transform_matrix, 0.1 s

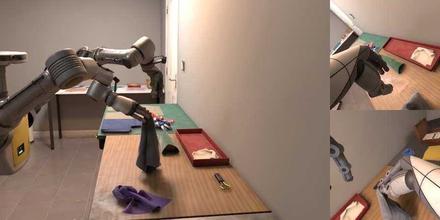R 664 -53 278, 76 33 -56, 39 -92 0, 0, tips 18 46 135, 26 53 135, 9 53 137, -11 52 132. L 711 14 353, 0 0 -100, -42 -91 0, 35, tips 14 -25 134, 25 -76 135, 7 -76 135, -11 -76 132. Base. Camera 577 -1319 571, 13 97 -21, 99 -13 1
right matrix: 0.514 0.394 0.762 0.664 0.218 -0.919 0.328 -0.053 0.830 -0.002 -0.558 0.278; gripper: 0.000; thumb: 0.018 0.046 0.135; index: 0.026 0.053 0.135; middle: 0.009 0.053 0.137; ring: -0.011 0.052 0.132
left matrix: 0.907 -0.422 0.001 0.711 -0.422 -0.907 -0.001 0.014 0.001 0.000 -1.000 0.353; gripper: 0.035; thumb: 0.014 -0.025 0.134; index: 0.025 -0.076 0.135; middle: 0.007 -0.076 0.135; ring: -0.011 -0.076 0.132
base: 0.000 0.000 0.000

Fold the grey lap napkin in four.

right matrix: 0.512 0.395 0.763 0.664 0.219 -0.919 0.328 -0.054 0.831 0.000 -0.557 0.278; thumb: 0.022 0.079 0.119; index: 0.020 0.035 0.126; middle: 0.006 0.041 0.130
left matrix: 0.895 -0.445 0.010 0.711 -0.445 -0.895 -0.008 0.018 0.012 0.003 -1.000 0.362; index: 0.025 -0.076 0.136
